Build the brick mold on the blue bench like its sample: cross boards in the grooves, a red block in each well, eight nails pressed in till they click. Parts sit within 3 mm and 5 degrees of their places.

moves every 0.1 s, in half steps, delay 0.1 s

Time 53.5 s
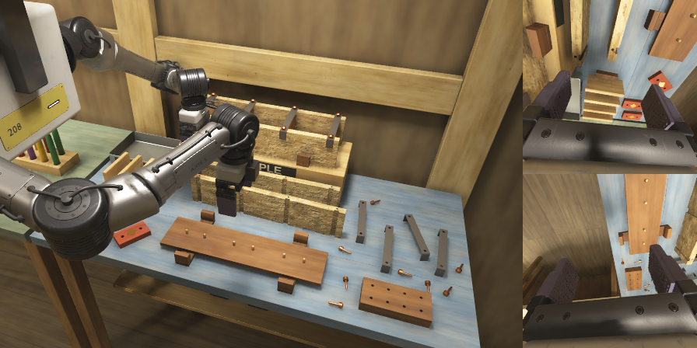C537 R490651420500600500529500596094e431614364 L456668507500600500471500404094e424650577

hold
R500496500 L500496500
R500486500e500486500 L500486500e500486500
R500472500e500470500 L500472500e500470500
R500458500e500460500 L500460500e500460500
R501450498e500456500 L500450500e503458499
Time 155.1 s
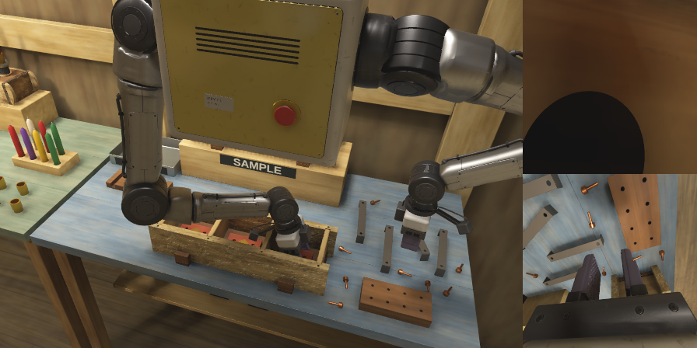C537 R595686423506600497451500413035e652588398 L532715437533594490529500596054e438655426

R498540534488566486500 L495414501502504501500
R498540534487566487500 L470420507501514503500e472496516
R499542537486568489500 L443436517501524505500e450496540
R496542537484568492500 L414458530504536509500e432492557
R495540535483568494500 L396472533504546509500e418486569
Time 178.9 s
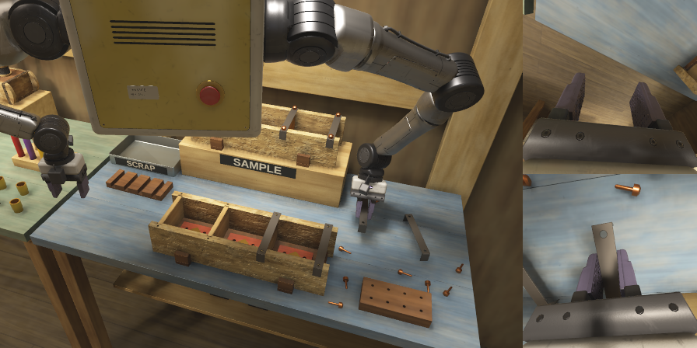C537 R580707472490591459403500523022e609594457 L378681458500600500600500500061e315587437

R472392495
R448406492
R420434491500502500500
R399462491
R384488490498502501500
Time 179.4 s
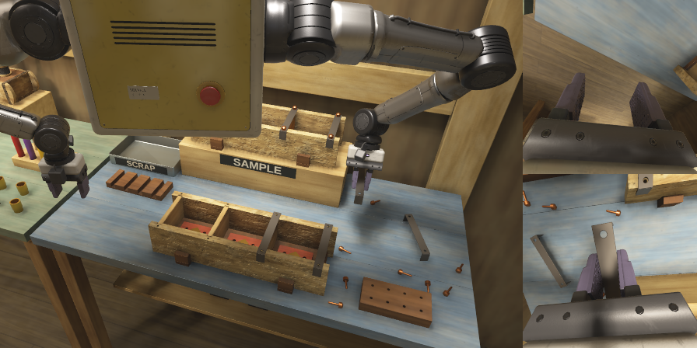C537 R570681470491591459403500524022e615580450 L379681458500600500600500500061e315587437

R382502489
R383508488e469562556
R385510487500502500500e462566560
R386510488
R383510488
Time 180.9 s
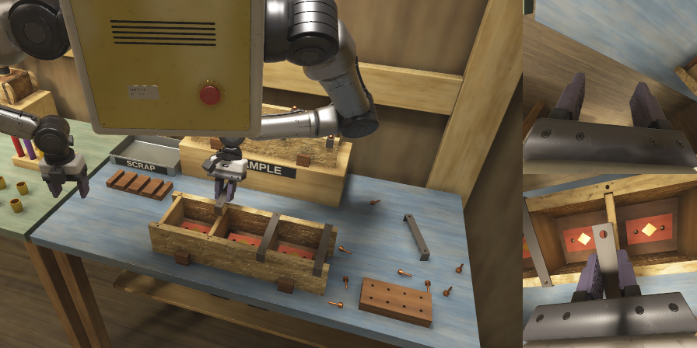C537 R476686461489591460404500528022e562633485 L379681458500600500600500500061e315587437

R384510490500502500500e388536505
R386510488e391528500
R402512488e405522495
R418514492501502502500e421514492
R446516497e448508492
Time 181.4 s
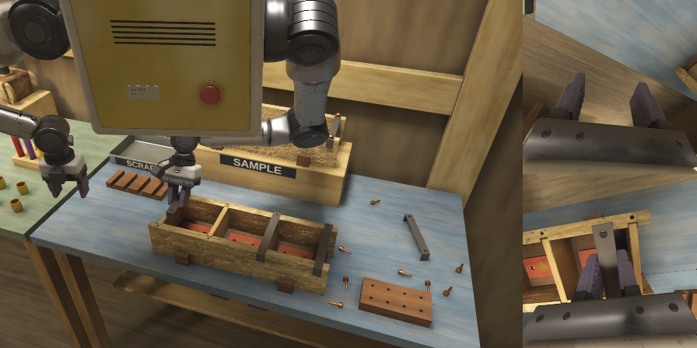C537 R446689457488591459404500529022e532642486 L378681458500600500600500500061e315587437

R472516498
R490510498
hold
hold
hold
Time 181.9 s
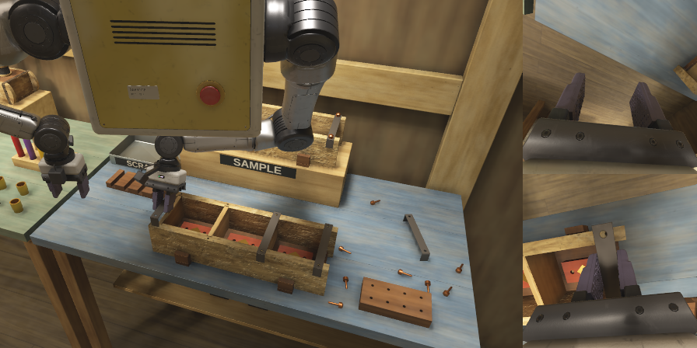C537 R438692457487591460404500529022e524643485 L379681458500600500600500500061e315587437

hold
R501506502
R501514502497502500500
R500516500
R500512500500500500500
R500506500
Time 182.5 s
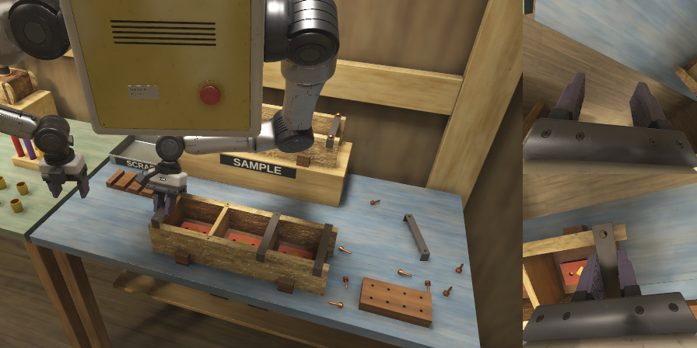C537 R438695457487590459405500530022e525644484 L379681458500600500600500500061e315587437

R500502500
hold
hold
R500512500
R500524500
R500526500
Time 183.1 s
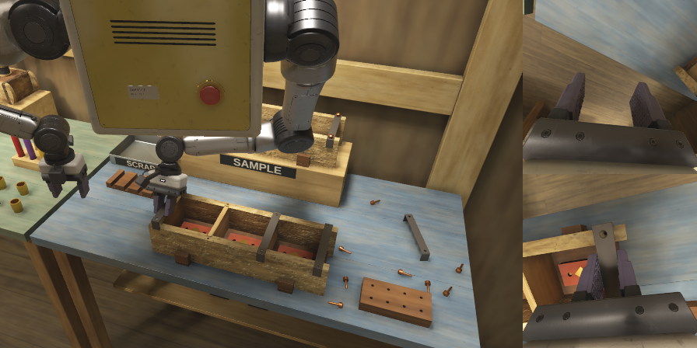C537 R438697457487590459405500530022e524644483 L379681458500600500600500500061e315587437

R500522500
R498514501
hold
hold
hold
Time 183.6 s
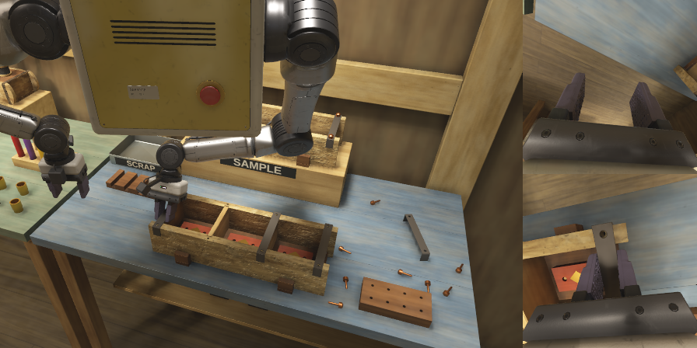C537 R438702457487590459405500530022e524645482 L379681458500600500600500500061e315587437

R500500500500500500510
hold
hold
hold
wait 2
R500490500
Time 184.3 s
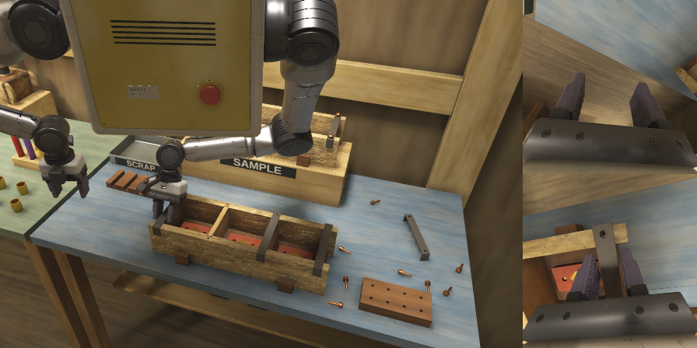C537 R438702457487591459405500530032e524645482 L379681458500600500600500500061e315587437

R500474500
R508456501
R524444500e525486523
R552452499500498500504
R585476500500494500500
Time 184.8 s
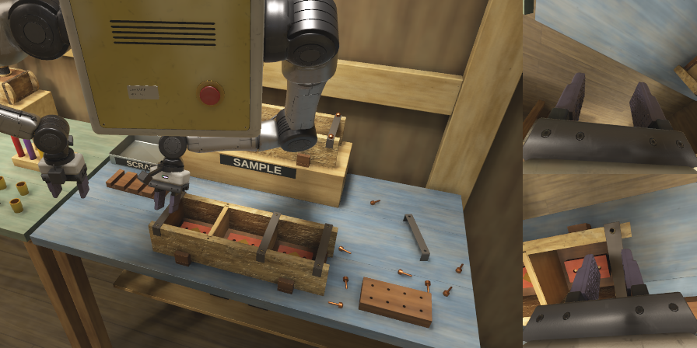C537 R441691457487591460405500530032e527643485 L378681458500600500600500500061e315587437

R611494499499494498500
R619504499499494498500
R619506499500494500500e611468493
R618506498500494500500e610460492
R619504499500494500500
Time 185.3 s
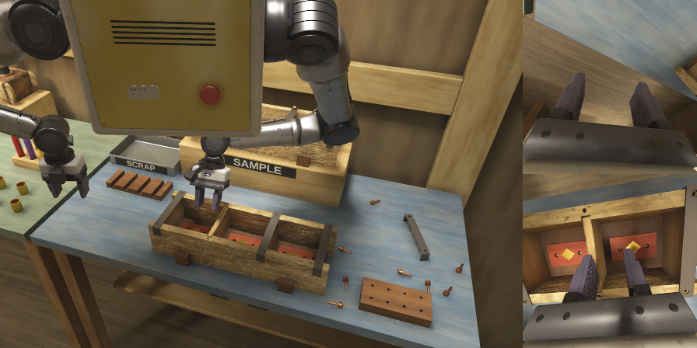C537 R471690457489591459403500525036e553638485 L378681458500600500600500500061e315587437

R619504499499492498500
R619506499499492498500
R616506499500494500500
R616504499500494500500e591434468
R619504499500494500500e583430467
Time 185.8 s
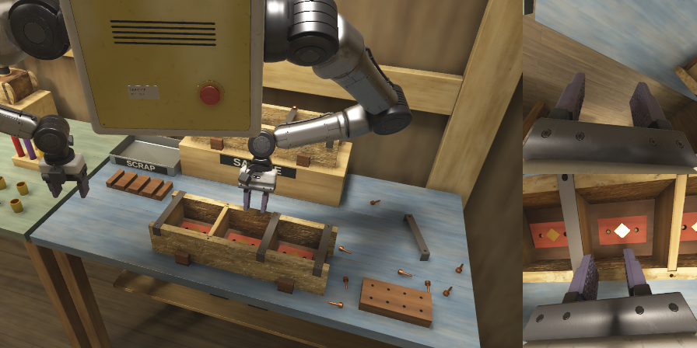C537 R503691456492591458402500519036e582624477 L378681458500600500600500500061e315587437

R618504501500494500500e576428460
R618504498500494500500e570428455
R619506499499494498500
R619506499499494498500
R618504501500494500500
